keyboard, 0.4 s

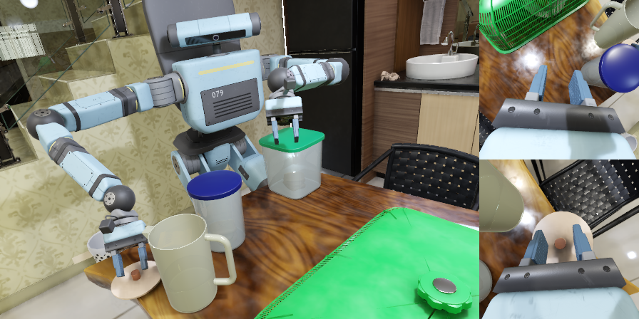R -325 489 576, 19 75 -63, -96 0 -30, 45. L 86 271 759, -7 71 -71, -100 0 10, 40. Camera 539, -5 39 92, 99 13 0

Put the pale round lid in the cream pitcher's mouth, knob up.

R> f12
